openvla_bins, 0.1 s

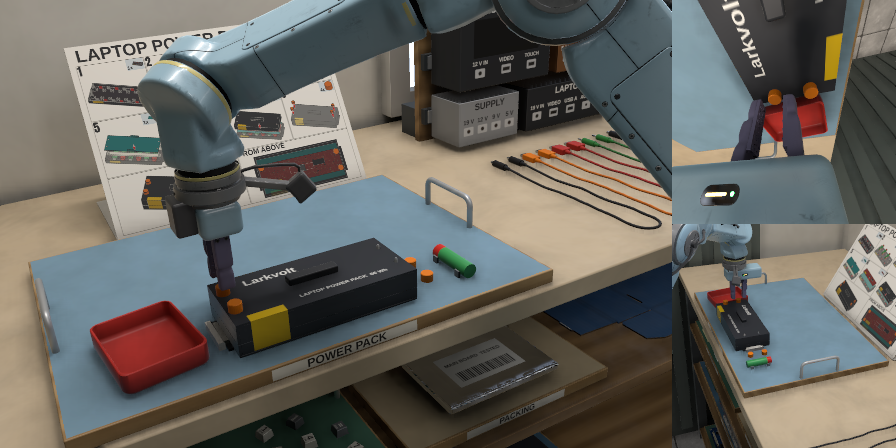R -117 53 698, 7 91 41, 45 33 -83, 22. Base. Camera 416, -6 -91 -42

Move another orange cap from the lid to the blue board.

128 129 129 128 128 128 78 128 128 128
